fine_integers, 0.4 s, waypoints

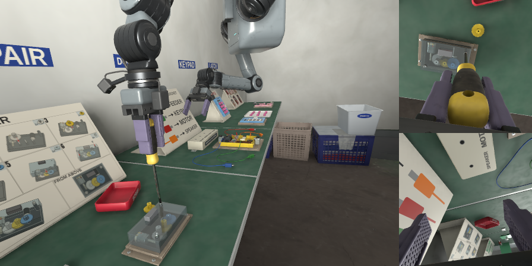R 292 50 160, 35 51 -79, -82 58 0, 94. L 399 596 185, 0 0 -100, -44 -90 0, 36. Base. Camera 309 1042 320, -3 -97 -25, -100 5 -7
29183,4978,16045,-11591,22396,4047,9400,39853,59614,18520,-30594,7055,4,3578,0,0,0

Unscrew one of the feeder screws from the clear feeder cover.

29150,4888,16092,-11596,22402,4042,9400,39732,59586,18084,-30650,-6966,-44,0,1,-9,-5
